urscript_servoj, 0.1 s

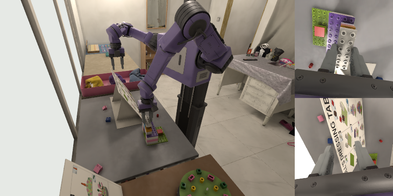R joints 130 69 65 129 -35 -111 19, 381 -241 343, 0 0 -100, -97 26 0, 47. L joints 132 6 29 123 -54 -33 -25, 373 103 139, 0 0 -100, 95 -32 0, 31. Torso joints 826. Base. Camera 707 629 667, -46 -72 -53, -84 54 0
servoj([2.2661, 1.2068, 1.1370, 2.2593, -0.6179, -1.9460, 0.3250]) # right
rq_move(126) # right
servoj([2.3030, 0.1027, 0.5047, 2.1433, -0.9394, -0.5768, -0.4314]) # left
rq_move(172) # left
set_torso([0.826])
set_base([0.000, 0.000, 0.0000])

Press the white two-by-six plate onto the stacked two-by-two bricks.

servoj([2.2684, 1.2081, 1.1374, 2.2596, -0.6144, -1.9489, 0.3257]) # right
servoj([2.3029, 0.1008, 0.5018, 2.1432, -0.9396, -0.5728, -0.4315]) # left
rq_move(254) # left
set_torso([0.825])
set_base([0.000, 0.000, -0.0004])
